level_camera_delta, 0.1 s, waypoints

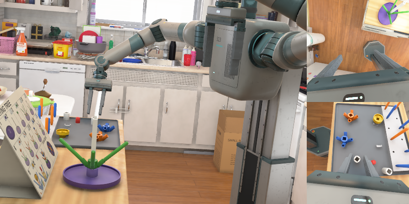R -236 566 2204, -3 87 -50, -100 0 7, 44. L 202 176 1315, 0 100 0, -42 0 91, 128. Camera 1519, 2 22 98, 100 -9 0

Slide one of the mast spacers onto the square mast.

R501527499501500500500 L500500500500500500500
